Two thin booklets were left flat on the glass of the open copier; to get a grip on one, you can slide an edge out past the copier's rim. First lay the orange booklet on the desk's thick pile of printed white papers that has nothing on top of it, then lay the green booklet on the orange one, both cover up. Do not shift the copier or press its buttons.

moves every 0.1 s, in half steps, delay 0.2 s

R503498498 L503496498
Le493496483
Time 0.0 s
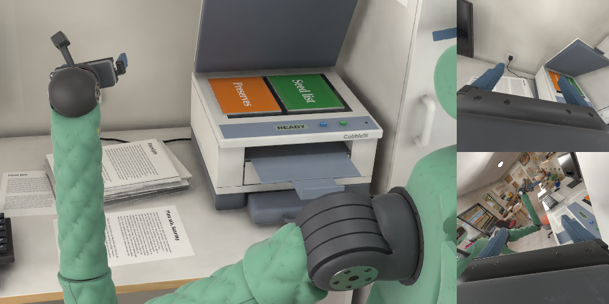C529 R621637627404512475482542589110e723744620 L439653607501516599597477502110e452763518

Le478488452
Le472482435
Le470478432
Le470474432
Le472474435
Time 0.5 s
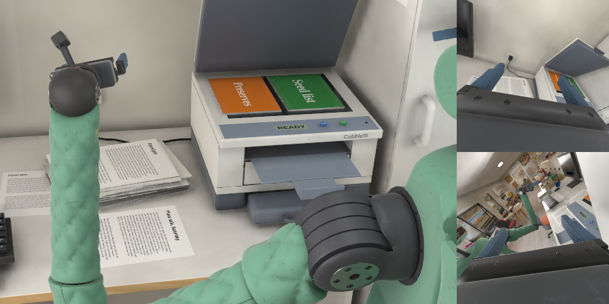C529 R621637627404512475482542589110e723744620 L439653607501516599597477502110e449760510

Le473470434
Le474466435
Le477464439
Le478466445
hold
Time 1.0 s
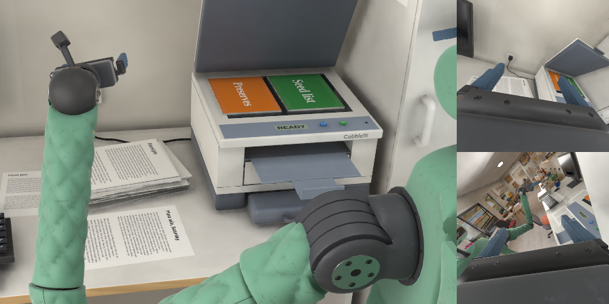C529 R621637627404512475482542589110e723744620 L439653607501516599597477502110e441752491

hold
hold
hold
hold
L513500508498500497460e492486498
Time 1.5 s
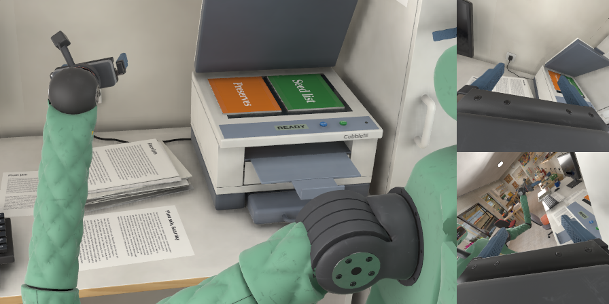C529 R621638628404512475482542589110e723744620 L439653608501516599597477502110e438748484

L527506523493500493460
L543512541490502488460
L557516554486502483476
L564522565481502479500
L569524569480504477500
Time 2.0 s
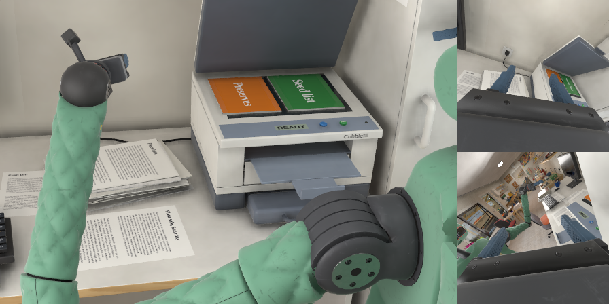C529 R621637627404512475482542589110e723744620 L446655615504522597595470503065e435744485

L574526573479504475500
L573526572480504477500
L567524566481504479500e474428548
L559522562484502479500
L560522563483502478500
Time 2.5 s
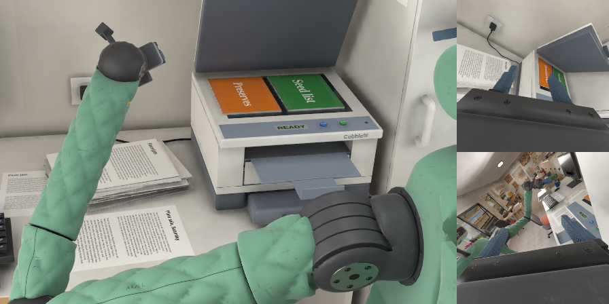C529 R621638627404512475482542589110e723744620 L464663635513538592587451508065e427726494

L568526570480504477500
L571526575480504477500e522512614
L571526575482504476500e530518612
L570526574482502476500
L571526575480502477500
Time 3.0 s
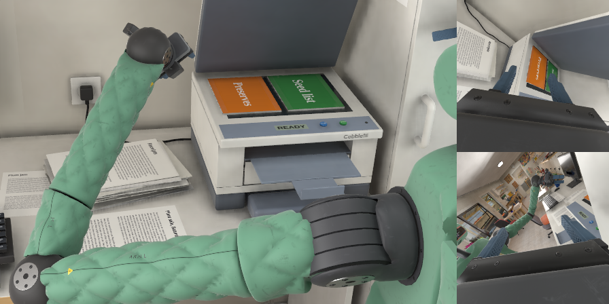C529 R621638628404512475482543589110e723744620 L481671654524550583575436517065e427721515

L571526575480504477500
L572530577479504475500
L569532577479502475500
L569530577480502477500
L569530577482502476500
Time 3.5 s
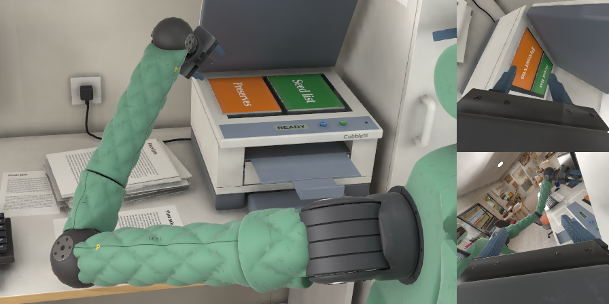C529 R621638628404512475482542589110e723744620 L500680676539558572560425528065e439727544

L565528574482502476500
L558526563485502481500
L540516543490502488500
L524510525492500491500
L518504517496500493500
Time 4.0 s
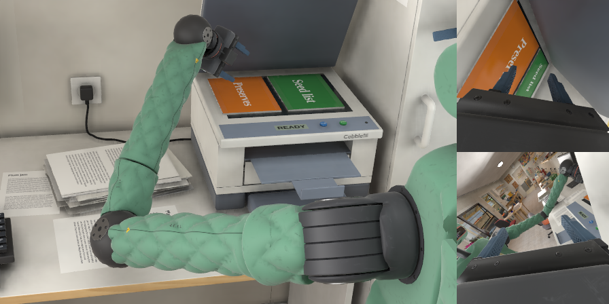C529 R621638628404512475482542589110e723743620 L516688695552560561545420540065e454731566

L512502511498500497500
L506500506499500498500
hold
hold
hold
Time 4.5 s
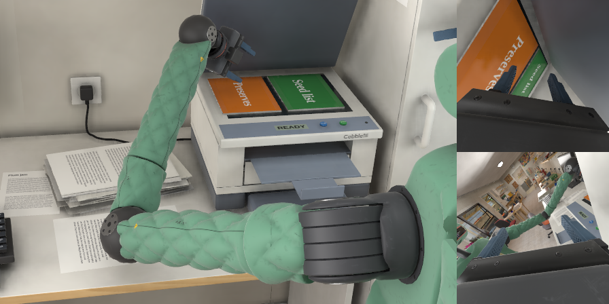C529 R621638627404512475482542589110e723743620 L520690700555560558541420543065e459732571

hold
hold
L499494496
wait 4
Le482478495
Le460450486
L499494496e455440482
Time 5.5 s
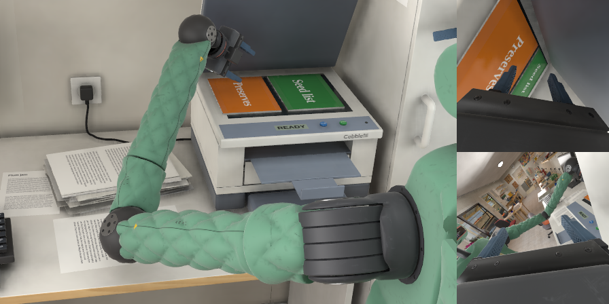C529 R621638627404512475482542589110e723743620 L520690699555560558541420543065e458732571

Le461442485
Le466444484
Le470444486
Le473444489
Le477446491
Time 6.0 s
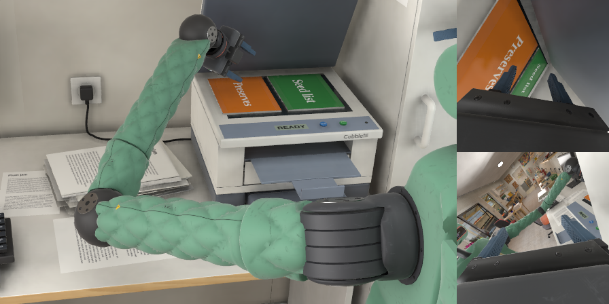C529 R621637627404512475482542589110e723743620 L520690699555560558541420543065e446716565

Le481448493
hold
hold
hold
hold
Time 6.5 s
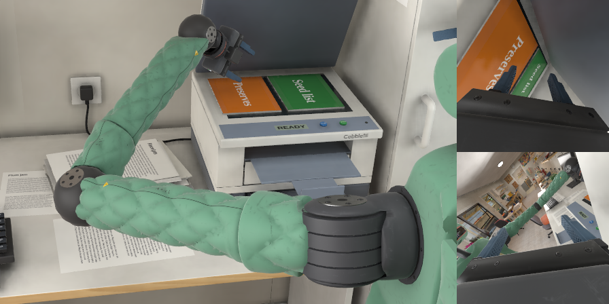C529 R621637627404512475482542589110e723743620 L519690699555560558541420543065e439702560

hold
L502516499e504510502
L500534500e504518499
L500536500e507520503
L500526500e506518501
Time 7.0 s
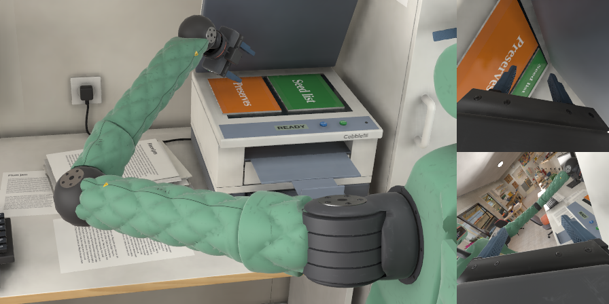C529 R621637627404512475482542589110e723743620 L519691699555560558541420543065e439703560

L502520499e506512506
L499514498e506512506
L484506494
L465502490
L444502487
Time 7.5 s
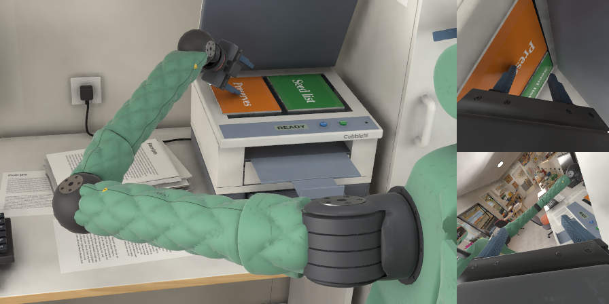C529 R621638627404512475482542589110e723744620 L519699700555560558541420543064e439705558

L428502485
L434502486
L447502489
L471502493500500500500
hold
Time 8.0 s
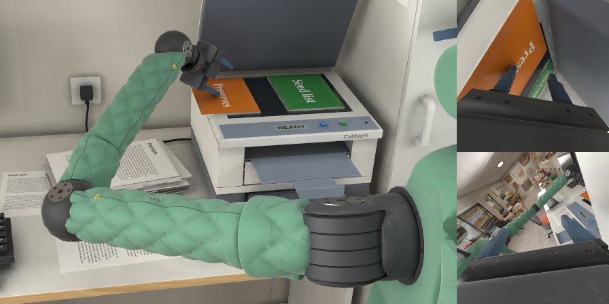C529 R621637627404512475482542589110e723744620 L505699697555559558541420543064e434705551

hold
hold
L499488498
L491476497500500500500
L468474492508500495500
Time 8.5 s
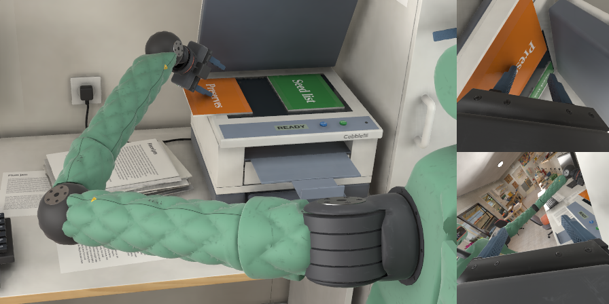C529 R621638627404512475482542589110e723744620 L501699696556559558541419543064e434705549

L445480486517500489500
L420486480525502484500
L410492480530502480500
R501498497 L431514483530502480500
L465536487530502480500
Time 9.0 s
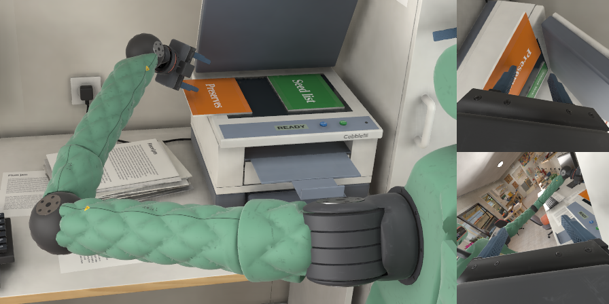C529 R621637627404512475482542589110e723743620 L489695693560548564535412533065e430707541

L497542492527502482500
R506498501 L515536497522502486500
L532516501515500490500
L541502504509500492500
L543494503508500495500
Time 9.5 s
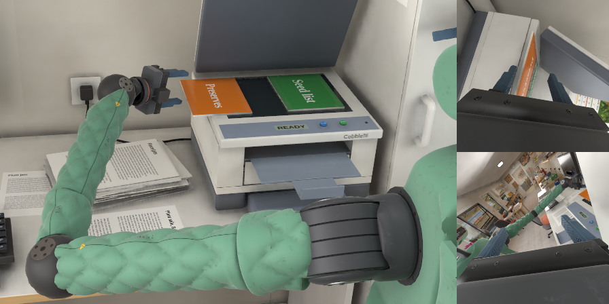C529 R621637627404512475482542589110e723744620 L481703691567521571520402510065e432723530

R502498496 L540496503507500496500
L525496502
hold
hold
hold
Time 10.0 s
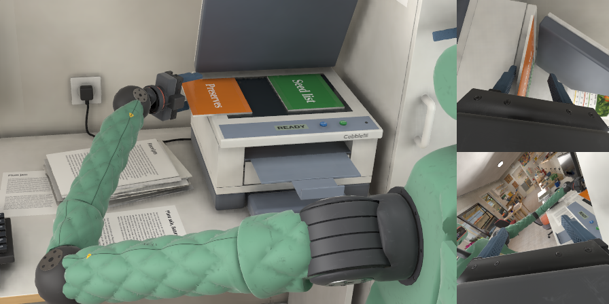C529 R621637627404512475482542589110e723744620 L490703692568513572515401503065e434729531

hold
hold
L504496499
hold
L504496499
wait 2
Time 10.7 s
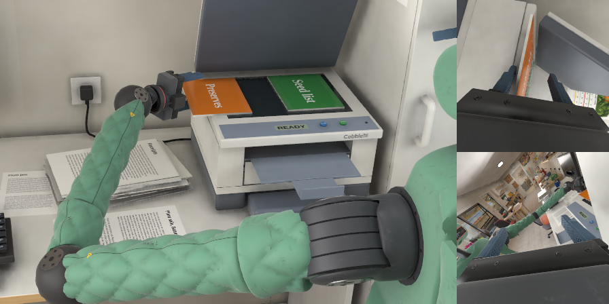C529 R621637627404512475482542589110e723744620 L490703692568513572515401503065e435729532

L502496496500500500460
L502496496500500500460
L503496498501500502460
L503496498501500502460
L502496499500500500460
L502496499500500500476
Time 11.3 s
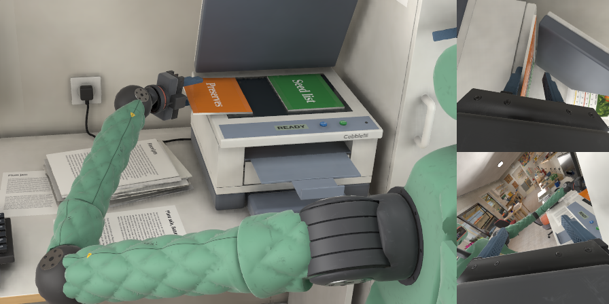C529 R621637627404512475482542589110e723744620 L490703692568513572515401503031e435729532

hold
hold
L501490497
L484470494499498503500
L463452491499496506500
L434456483497496507500
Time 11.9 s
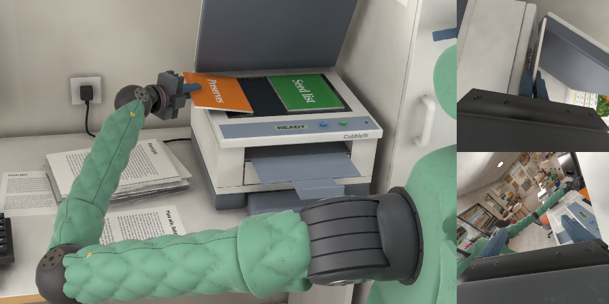C529 R621637627404512475482542589110e723744620 L490703692568513572515401503004e434729532

L413474476497494507500
L399490473498494508500
L401506474498494508500
L403522475498494508500
L410538475498494508500
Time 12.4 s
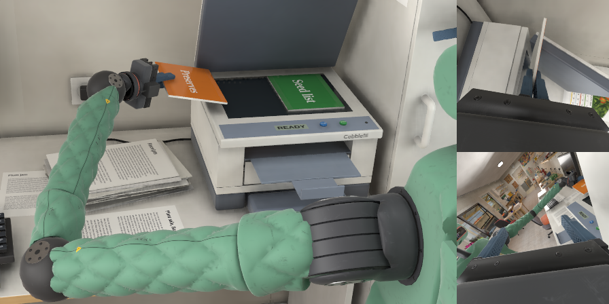C529 R621637627404512475482542589110e723744620 L471695688564518575521402506004e429720525

L417558475498492508500
L424568478498492508500
L429572479498494508500
L434574479498494508500
L434574479495494508500
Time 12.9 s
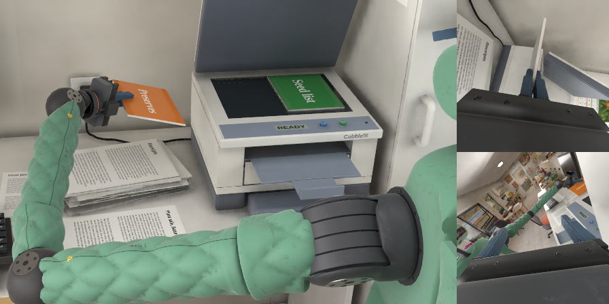C529 R621637627404512475482542589110e723744620 L446708682557524578528404509004e426719515

L435570481495494508500
L451550484499496506500
L470532486501496504500
L486514493
hold
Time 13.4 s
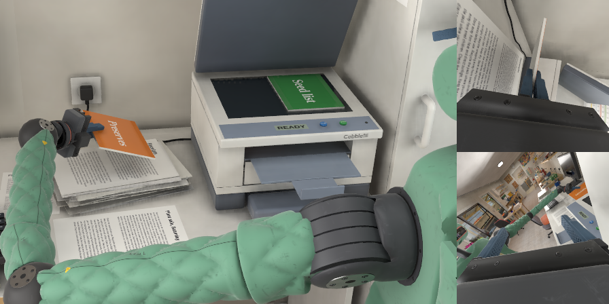C529 R621637627404512475482542589110e723744620 L428728677552530580534407513004e426722509

hold
hold
L503516501
L503534501
L504538502
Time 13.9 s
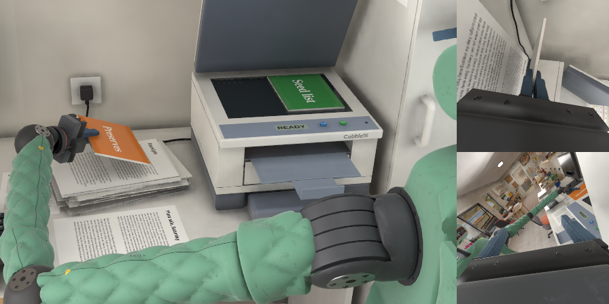C529 R621637627404512475482542589110e723744620 L426730676550530581535407513004e426723508

L503524501
L503520498
L503514498
L502506499
hold
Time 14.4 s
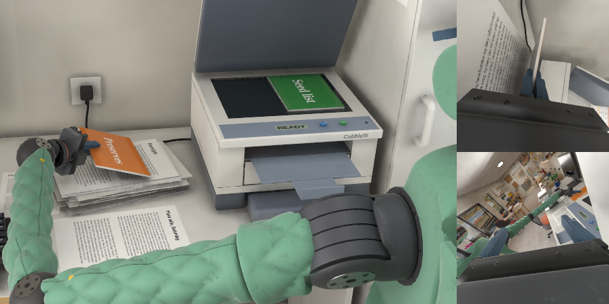C529 R621637627404512475482542589110e723744620 L426740677550530581535407513004e428727509

hold
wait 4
L501494497
hold
hold
hold
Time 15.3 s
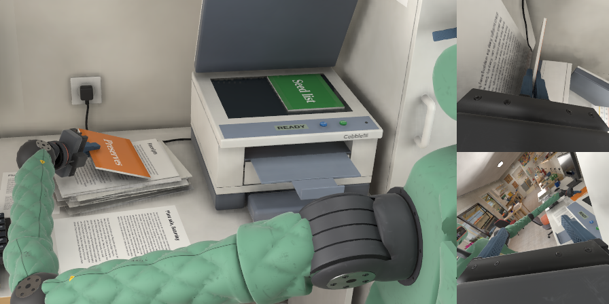C529 R621637627404512475482542589110e723744620 L426740677550530581535407513004e428727509

L503496498500500500540
L503496498500500500540
L502496496500500500540
L501496497500500500538
L502494499
hold
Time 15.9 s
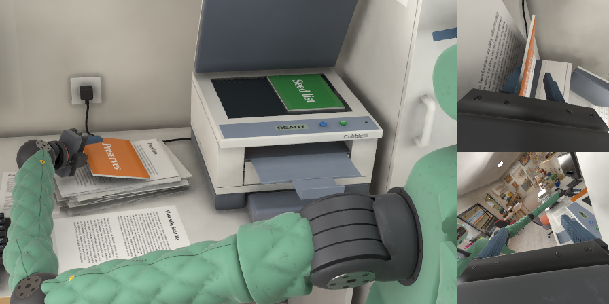C529 R621637627404512475482542589110e723744620 L426741677550530581535407513056e428727509

L503496498499500506500
L501498497494500513500
L501498497491500523500
L502500496490500528500
L498500497489500531500
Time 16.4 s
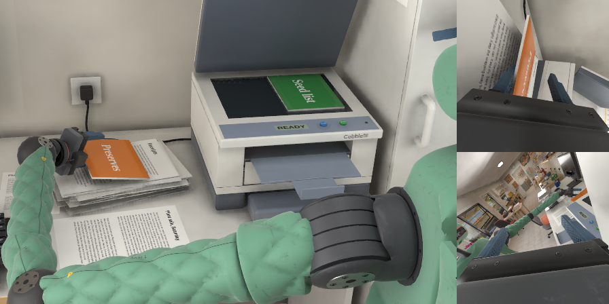C529 R621637627404512475482542589110e723744620 L426741677548536580541410516066e428725509

L495500496488500529500
L485500491491500523500
L469498485
L462488482498500504500
L465472483
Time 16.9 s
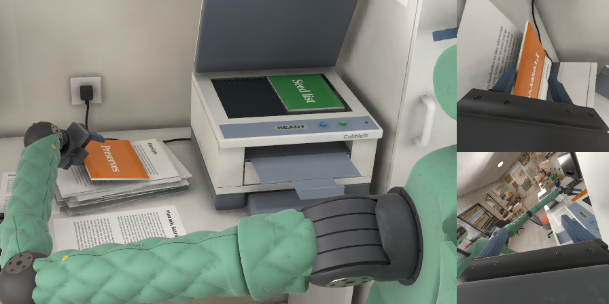C529 R621638627404512475482542589110e723744620 L423742676538553576561424523066e424716509

L475456488
L485448491
L495456496
L501476497
hold
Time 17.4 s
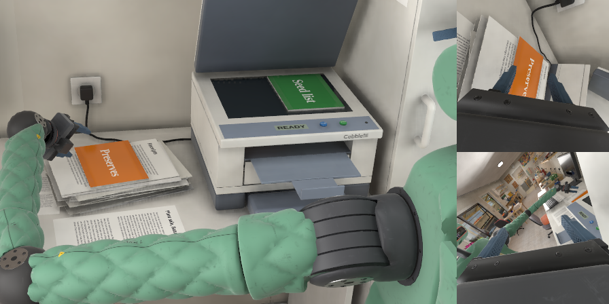C529 R621637627404512475482542589110e723744620 L416733673537554576561425524066e423712507

hold
L502496499
hold
L506492498
L521484503499500498500
L540470510497500495500
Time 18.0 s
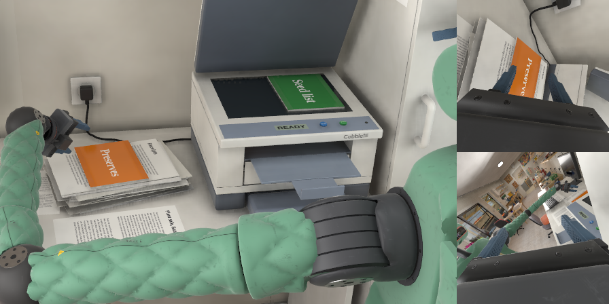C529 R621637627404512475482542589110e723744620 L415732673537554575561425524066e423711507

L563456516496500493500
L581442521493500493500
L589440523492502491500
L589438523492502491500
L586442522492502491500
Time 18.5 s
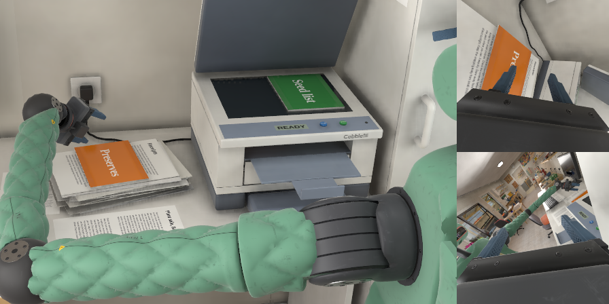C529 R621637627404512475482542589110e723744620 L428724676540555573558423527066e423709511

L589440523492502491500
L587440524493502493500
L591438522492502491500
L591440522492502491500
L589440523493500493500
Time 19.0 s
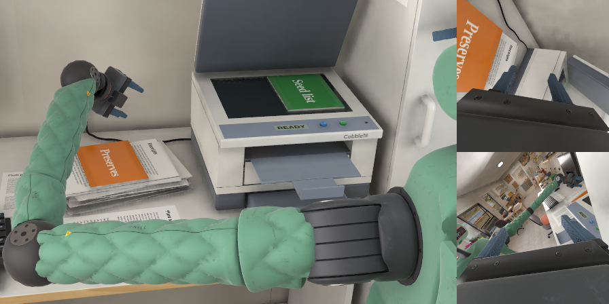C529 R621637627404512475482542589110e723744620 L452708683545557568552421532066e425708523

L589446523493500493500
L594450522493502493500
L599456524493502493500
L599466524496500493500
L605476522497500495500
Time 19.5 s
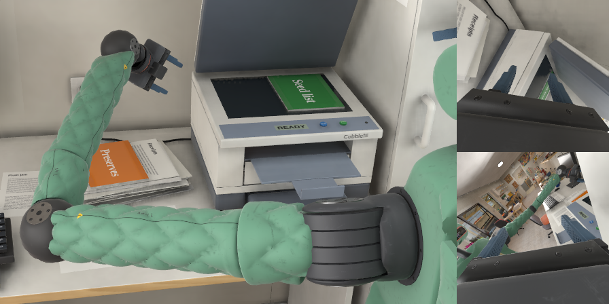C529 R621637627404512475482542589110e723744620 L476694690551559563546420538066e429706538

L607482521498502497500
L604488520498502497500
L606496519
L606498519499500498500
L609500520499500498500
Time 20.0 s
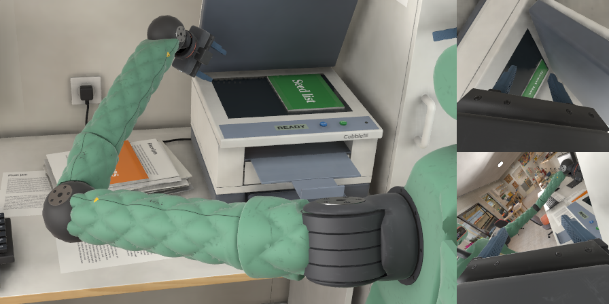C529 R621637627404512475482542589110e723743620 L504689697554559561543419540066e436706554

L609500520499500498500
L607500518499500498500
L607500518499500498500
L604498520499500498500
L601500520
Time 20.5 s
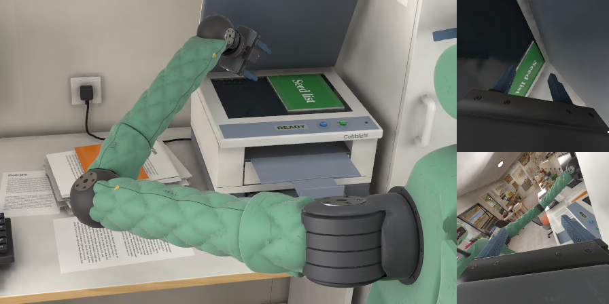C529 R621638627404512475482542589110e723743620 L533690703555559560541419542066e446708569

L592500516499500498500
L564498511
L539496505
L517496501
hold
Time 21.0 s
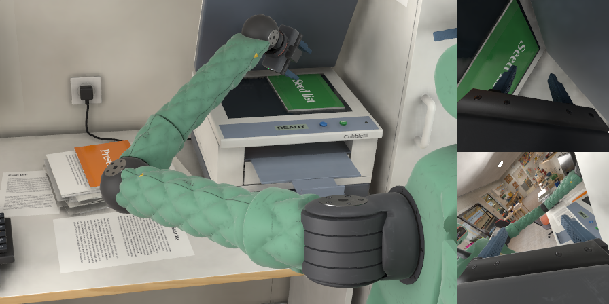C529 R621638628404512475482542589110e723743620 L558691708555559559541419543066e458709583

hold
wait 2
L498498497
L495498496
hold
hold
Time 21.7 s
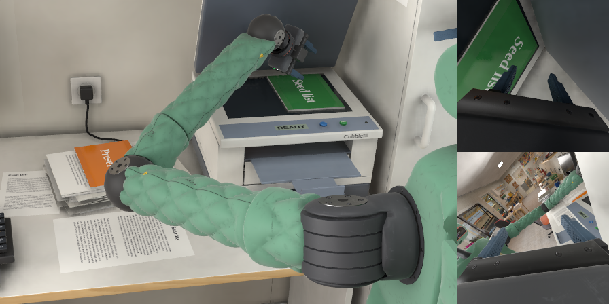C529 R621638627404512475482542589110e723743620 L560691708556559559540419543066e460709584

hold
L501516497e506510501
L501532497e503514498
L501532497
L501524497
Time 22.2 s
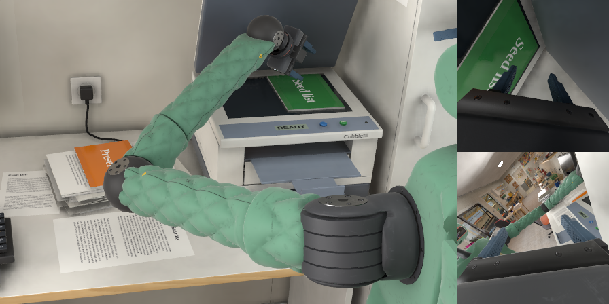C529 R621637627404512475482542589110e723743620 L560692708556559559540419543066e459709583

L501518497
L495514496
L476506492
L452504489
L428504485
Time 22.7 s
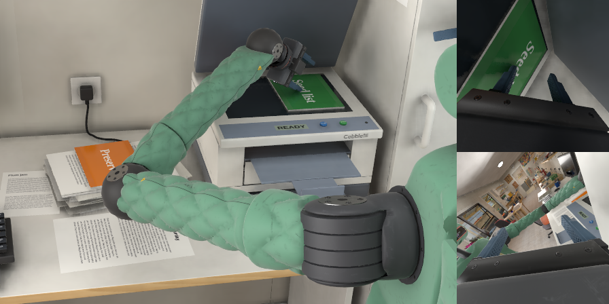C529 R621637627404512475482542589110e723743620 L559699708556558559540419542065e458712581

L410504483498500501500
L405504479
L406504478
L405504479
L406504480
